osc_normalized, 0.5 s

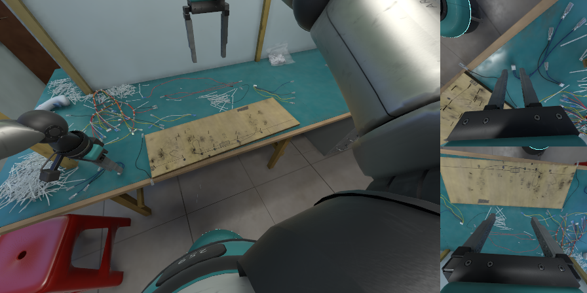R 532 -170 1035, 0 0 -100, 0 100 0, 80. L 426 225 779, 8 -4 -100, 51 86 0, 26. Camera 78 -27 1229, 55 -21 -81, -37 -93 0

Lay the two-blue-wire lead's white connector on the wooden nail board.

[0.000, 0.000, 0.000, 0.000, 0.000, 0.000, -1.00, 0.015, -0.009, -0.180, 0.000, 0.000, 0.000, 0.35]
